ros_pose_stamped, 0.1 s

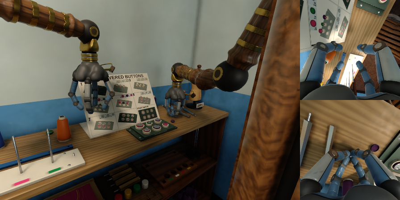R 657 -305 20, 0 0 -100, 25 97 0, 9, tips 0 -14 179, 15 0 179, 0 15 179, -14 0 180. L 552 197 171, 0 0 -100, -32 -95 0, 70, tips 0 45 179, 45 0 179, 0 -45 179, -45 0 179. Base. Camera -100 281 392, 84 -45 -29, -46 -89 4
right_pose: {position: {x: 0.6575, y: -0.3053, z: 0.0198}, orientation: {x: 0.124, y: 0.992, z: 0.002, w: 0.001}}
right_gripper: {position: 0.0091}
right_thumb: {thumb_x: 0.0000, thumb_y: -0.0136, thumb_z: 0.1792}
right_index: {index_x: 0.0146, index_y: 0.0005, index_z: 0.1790}
right_middle: {middle_x: 0.0003, middle_y: 0.0151, middle_z: 0.1791}
right_ring: {ring_x: -0.0144, ring_y: -0.0004, ring_z: 0.1796}
left_pose: {position: {x: 0.5521, y: 0.1974, z: 0.1707}, orientation: {x: 0.987, y: -0.163, z: -0.001, w: 0.001}}
left_gripper: {position: 0.0699}
left_thumb: {thumb_x: 0.0000, thumb_y: 0.0446, thumb_z: 0.1790}
left_index: {index_x: 0.0450, index_y: -0.0003, index_z: 0.1793}
left_middle: {middle_x: -0.0003, middle_y: -0.0450, middle_z: 0.1790}
left_ring: {ring_x: -0.0448, ring_y: -0.0002, ring_z: 0.1792}
base: {forward: 0.0000, left: 0.0000, turn_left: 0.000}

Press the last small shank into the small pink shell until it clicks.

right_pose: {position: {x: 0.6573, y: -0.3052, z: 0.0195}, orientation: {x: 0.124, y: 0.992, z: 0.002, w: 0.001}}
right_gripper: {position: 0.0000}
right_thumb: {thumb_x: 0.0000, thumb_y: -0.0076, thumb_z: 0.1792}
right_index: {index_x: 0.0096, index_y: 0.0005, index_z: 0.1790}
right_middle: {middle_x: 0.0003, middle_y: 0.0101, middle_z: 0.1791}
right_ring: {ring_x: -0.0144, ring_y: -0.0004, ring_z: 0.1786}
left_pose: {position: {x: 0.5522, y: 0.1973, z: 0.1706}, orientation: {x: 0.987, y: -0.163, z: -0.001, w: 0.002}}
left_gripper: {position: 0.0698}
left_thumb: {thumb_x: 0.0000, thumb_y: 0.0438, thumb_z: 0.1793}
left_index: {index_x: 0.0446, index_y: 0.0000, index_z: 0.1792}
left_middle: {middle_x: -0.0005, middle_y: -0.0449, middle_z: 0.1792}
left_ring: {ring_x: -0.0447, ring_y: 0.0001, ring_z: 0.1792}
base: {forward: 0.0001, left: 0.0000, turn_left: 0.000}
